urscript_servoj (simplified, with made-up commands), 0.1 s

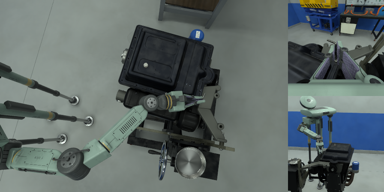R joints -47 111 -116 62 -133 38 86, 509 831 1017, 44 84 -32, 88 -47 -1, 4. Torso joints 617. Camera 476 552 1885, -14 9 -99, 56 83 0
servoj([-0.8147, 1.9352, -2.0296, 1.0883, -2.3298, 0.6632, 1.4923])
rq_move(247)
set_torso([0.617])

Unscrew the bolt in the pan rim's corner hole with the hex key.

servoj([-0.7169, 1.9355, -2.0173, 1.1169, -2.2806, 0.3853, 1.3470])
rq_move(255)
